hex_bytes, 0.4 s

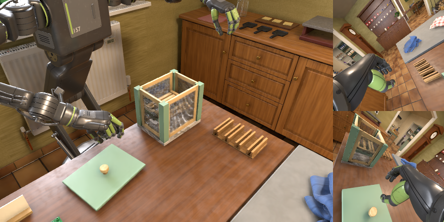R -188 565 609, 26 96 8, 94 -27 21, 47, tips 15 16 124, 24 78 125, 6 78 125, -10 41 66, -21 39 60. L 231 358 987, 24 94 -24, -68 34 65, 24, tips 16 -27 124, 21 -66 125, 4 -66 125, -13 -67 122, -28 -69 109. Base. Camera 720, 0 60 80, 100 1 0

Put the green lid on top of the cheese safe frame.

6C95F196F79A83F65A836800800800800800800800800800800800800800800800800800800800800800BF1800800800800800800800800800800800800800800800800800800
